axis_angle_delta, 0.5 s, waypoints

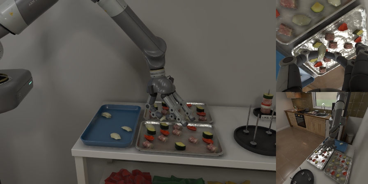R 689 -2 59, 13 -17 -98, 64 -74 21, 18, tips 0 -23 158, 30 109 169, 0 19 160, -30 112 168. Base. Camera 455 -828 491, 14 93 -35, 99 -15 -1

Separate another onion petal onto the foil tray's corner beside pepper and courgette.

position: 9.6 -2.0 -0.3; rotation: 0.00 -0.02 1.00 48.7; gripper: 0.3; thumb: 0.0 0.2 -0.1; index: 0.0 0.0 0.0; middle: 0.0 -0.2 -0.1; ring: 0.0 0.4 -0.3
base: 0.0 0.0 0.0
